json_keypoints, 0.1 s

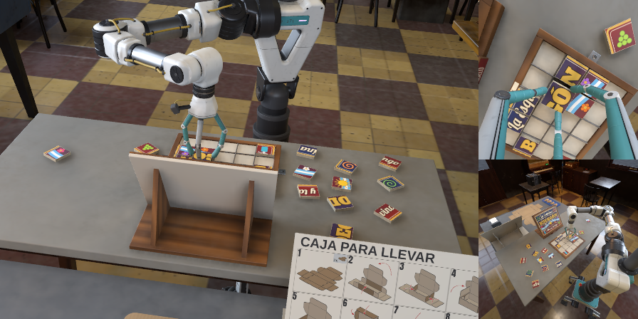R 403 -367 41, 0 0 -100, -92 38 0, 56, tips 0 -32 198, 31 17 199, -32 18 199. Base. Camera 1759 -685 936, -80 26 -54, 27 96 6
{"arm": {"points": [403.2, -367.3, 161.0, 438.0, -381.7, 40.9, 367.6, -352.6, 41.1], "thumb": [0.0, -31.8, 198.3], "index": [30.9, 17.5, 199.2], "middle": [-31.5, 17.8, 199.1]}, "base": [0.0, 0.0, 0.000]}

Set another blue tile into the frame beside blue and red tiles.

{"arm": {"points": [403.0, -367.8, 152.9, 430.9, -379.6, 32.8, 374.2, -355.6, 33.1], "thumb": [0.0, -26.5, 197.1], "index": [16.0, 12.8, 195.7], "middle": [-16.5, 12.6, 195.7]}, "base": [0.0, 0.1, 0.000]}
